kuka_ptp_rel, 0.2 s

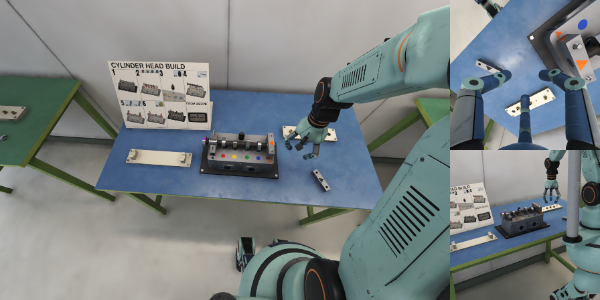R joints 4 16 121 -2 38 -27, 381 -36 167, -5 -2 -100, 91 40 -5, 54, tips 0 -35 146, 30 18 146, -30 18 147. Torso joints 283. Base. Camera 38 215 736, 49 3 -87, 7 -100 0

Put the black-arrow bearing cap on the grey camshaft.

PTP_REL {A1 5.00, A2 1.06, A3 2.86, A4 0.96, A5 -4.02, A6 11.63}
